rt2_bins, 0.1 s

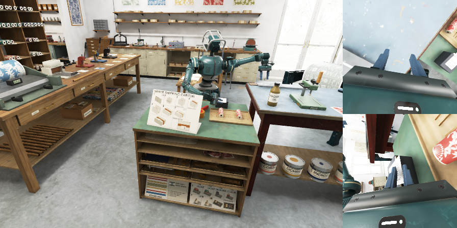R 535 -45 81, -21 89 -40, 50 -25 -83, 16. L 496 385 287, 26 1 -97, 0 -100 -1, 56. Base. Camera 2169 -810 786, -89 15 -44, 16 99 1

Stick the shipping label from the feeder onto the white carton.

0 128 128 128 128 128 128 255 128 128 128 128 128 128 125 128 128 128
